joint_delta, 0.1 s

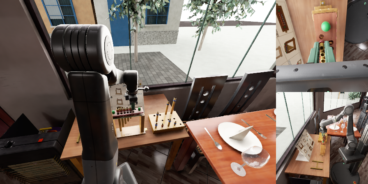R joints 33 26 94 0 61 -102, 386 -288 254, 0 0 -100, -94 35 0, 12. Torso joints 428. Base. Camera -94 -46 766, 70 -41 -59, -51 -86 0

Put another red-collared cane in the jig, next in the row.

R500499500500500500514 B500500500
